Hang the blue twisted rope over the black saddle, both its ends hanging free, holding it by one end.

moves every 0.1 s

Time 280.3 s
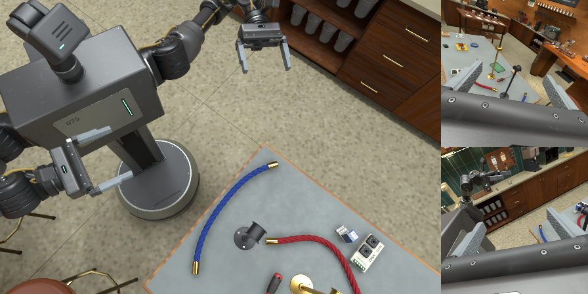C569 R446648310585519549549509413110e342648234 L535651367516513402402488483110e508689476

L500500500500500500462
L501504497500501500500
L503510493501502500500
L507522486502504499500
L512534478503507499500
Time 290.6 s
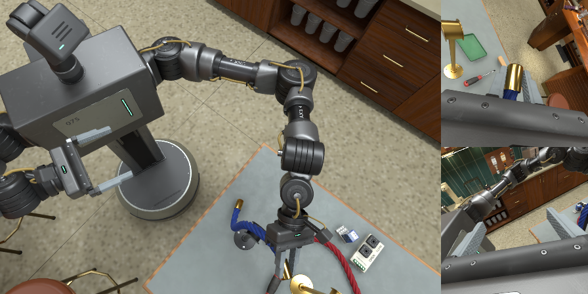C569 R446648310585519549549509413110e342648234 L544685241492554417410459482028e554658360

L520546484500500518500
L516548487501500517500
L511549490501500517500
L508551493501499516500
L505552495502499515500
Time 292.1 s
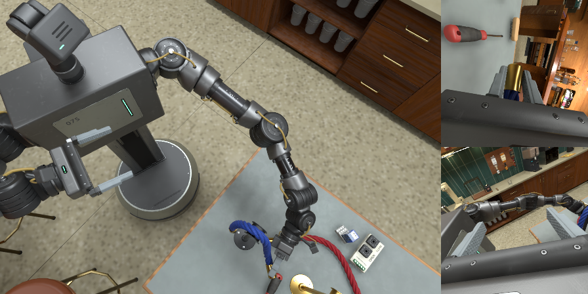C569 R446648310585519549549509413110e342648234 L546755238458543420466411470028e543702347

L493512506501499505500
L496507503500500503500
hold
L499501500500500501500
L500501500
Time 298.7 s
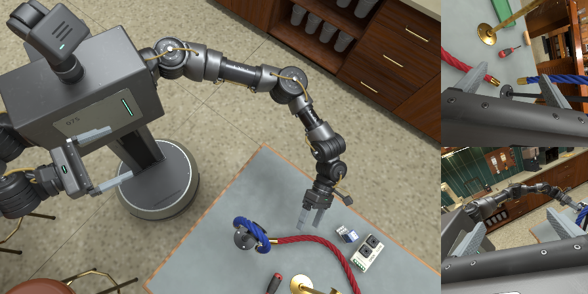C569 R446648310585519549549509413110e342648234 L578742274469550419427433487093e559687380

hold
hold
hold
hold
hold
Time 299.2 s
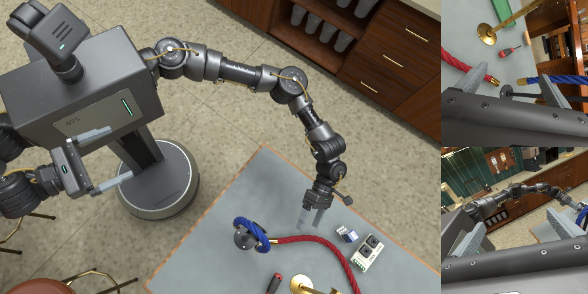C569 R446648310585519549549509413110e342648234 L578742274469550419427433487093e559687380

hold
hold
hold
hold
hold
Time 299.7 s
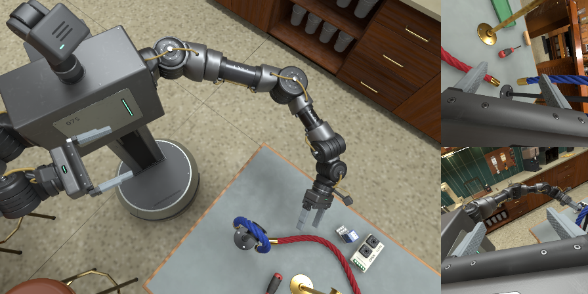C569 R446648310585519549549509413110e342648234 L578742274469550419427433487093e559687380

done
